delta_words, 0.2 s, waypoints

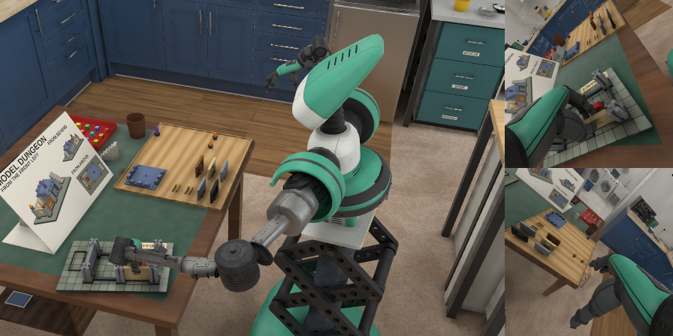R 155 940 1631, -1 100 0, -97 -1 23, 96, tips 15 -12 123, 21 106 124, 4 106 125, -13 107 122, -28 104 102. L -301 1180 983, -3 100 2, 9 2 -100, 5, tips 15 -35 124, 24 -54 126, 6 -56 124, -10 -43 56, -22 -42 51. Base. Camera 1255, 2 62 78, 100 -4 0

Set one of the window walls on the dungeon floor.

R near 1t500500500i500500500 L right 1 down 2 tipaway 0 open 6t500502500i500496500m500497500r500500500l501500500 B500500501
